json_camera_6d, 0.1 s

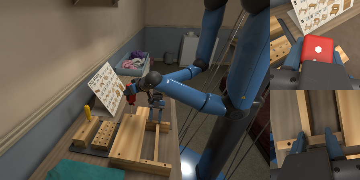R 122 181 826, -9 100 0, -98 -9 16, 39. L -31 7 768, -48 22 85, 78 -32 53, 46. Base. Camera 681, 0 -85 -52
{"right": {"position": [0.122, 0.181, 0.826], "rotation": [-0.159, -0.018, -0.987, -0.983, -0.091, 0.160], "gripper": 0.039}, "left": {"position": [-0.031, 0.007, 0.768], "rotation": [-0.388, -0.922, 0.018, 0.784, -0.319, 0.532], "gripper": 0.046}, "base": [0.000, 0.000, 0.000]}

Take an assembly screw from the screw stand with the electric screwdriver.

{"right": {"position": [0.122, 0.187, 0.830], "rotation": [-0.159, -0.011, -0.987, -0.983, -0.091, 0.159], "gripper": 0.040}, "left": {"position": [-0.032, 0.018, 0.776], "rotation": [-0.380, -0.924, 0.041, 0.803, -0.307, 0.510], "gripper": 0.036}, "base": [0.000, 0.000, 0.000]}
